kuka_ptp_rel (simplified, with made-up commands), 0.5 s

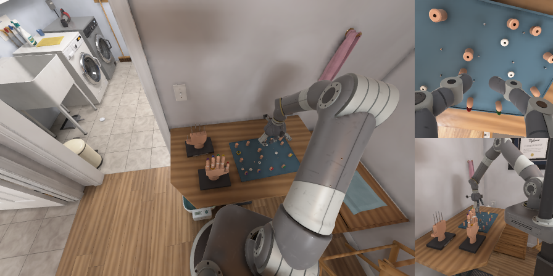R joints 6 44 12 96 -31 52 53, 629 9 115, -4 -7 -100, 63 -78 3, 23, tips 0 -29 175, 30 123 158, 0 17 176, -30 123 158. Torso joints 860. Base. Head 20 54. Camera 9 182 880, 55 20 -81, 34 -94 0

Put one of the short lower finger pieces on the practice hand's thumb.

PTP_REL {A1 -2.17, A2 1.38, A3 1.18, A4 0.78, A5 -6.16, A6 -0.61, A7 -11.37}
GRIP(28.9)
SET_thumb({thumb_x 0.0, thumb_y -3.1, thumb_z 1.2})
SET_index({index_x 0.0, index_y 2.0, index_z -1.9})
SET_middle({middle_x 0.0, middle_y 9.5, middle_z 3.0})
SET_ring({ring_x 0.0, ring_y 2.0, ring_z -1.9})
